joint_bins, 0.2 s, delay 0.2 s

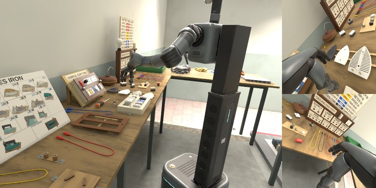R joints 8 40 0 121 45 -84 5, 540 -302 232, -2 0 -100, 94 34 -2, 96, tips 17 -13 122, 29 106 123, 6 107 125, -18 107 121. L joints -37 60 7 129 34 -46 33, 415 425 132, 4 0 -100, -100 -7 -4, 72, tips 17 -2 123, 28 -91 125, 6 -91 124, -13 -40 67. Torso joints 760. Base. Camera -713 1159 463, 76 -58 -30, -60 -80 6

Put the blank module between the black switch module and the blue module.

127 128 128 128 128 128 128 255 128 128 128 128 128 128 128 128 128 128 128 128 188 137 87 108 174 126 77 192 128 128 128 128 128 128 128 128 128 128 128 128 128 128 128 128
